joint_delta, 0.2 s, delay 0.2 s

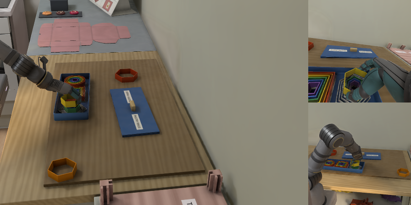R joints 102 28 70 125 30 9 -28, 461 -168 931, 28 43 -86, 84 -54 0, 59, tips 12 2 105, 17 73 105, 3 74 105. Torso joints 516. Base. Camera 526 -1476 1661, 16 85 -50, 99 -17 3

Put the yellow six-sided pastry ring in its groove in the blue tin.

R478518481500495479498486t502510500i499492500m500497500
